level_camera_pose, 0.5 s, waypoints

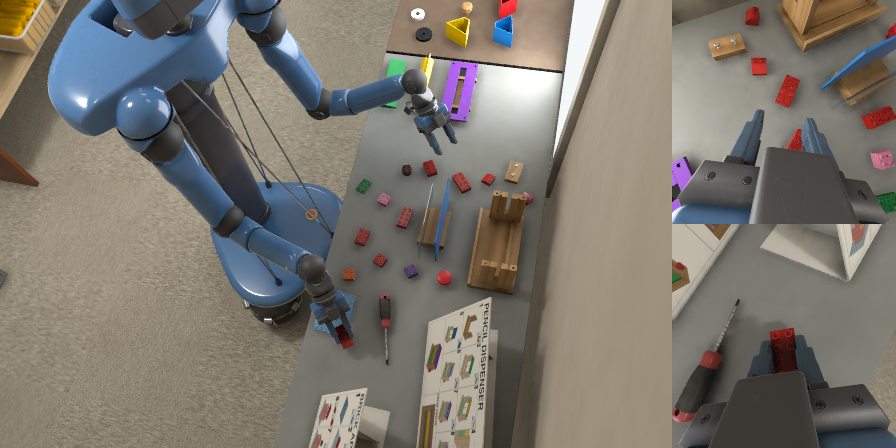R -198 1725 512, 29 73 -62, -90 0 -43, 30. L 125 1663 1075, 38 78 -50, -79 0 -61, 50. Base. Camera 1779, -11 89 44, 99 13 0
R450931378529573438410500457030 L531916519538578450421500439050 B500500500

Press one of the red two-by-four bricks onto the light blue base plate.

R446930389504573432400500494000
